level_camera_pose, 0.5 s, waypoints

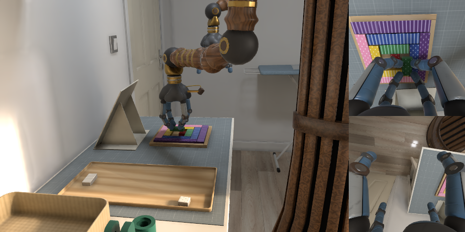R 195 243 1654, 0 100 0, -74 0 -67, 195, tips 0 -110 179, 109 0 179, 0 109 179, -109 0 179. L -8 420 1272, 1 100 -2, 53 -2 -85, 34, tips 0 27 178, 27 -1 178, 2 -27 179, -27 2 178. Base. Camera 490, -1 29 96, 100 4 0
R549561664500600500426500433195t500500500i500500500m500500500r500500500 L498605568501600498553498415034t500500500i500500500m500500500r500500500 B500500500

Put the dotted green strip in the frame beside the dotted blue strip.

L499607570501600499556499417019t500499499i498501499m498503498r504498498
